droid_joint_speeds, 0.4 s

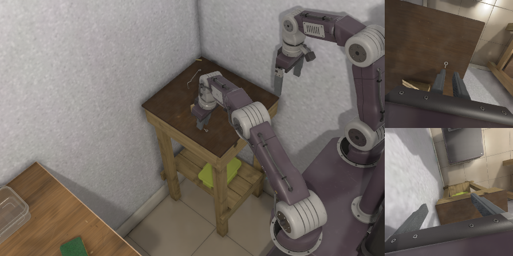R joints 10 10 100 0 70 -10, 386 -245 969, 0 0 -100, 0 100 0, 110. L joints -22 59 52 -6 57 25, 592 -8 810, 23 0 -97, 0 100 0, 20. Torso joints 541. Camera -143 733 2053, 47 -43 -77, -74 -66 -8

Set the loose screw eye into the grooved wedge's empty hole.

[0.00, 0.00, 0.00, 0.00, 0.00, 0.00, 0.00, -0.05, 0.15, -0.16, -0.03, 0.00, 0.06, 0.85, 0.000]
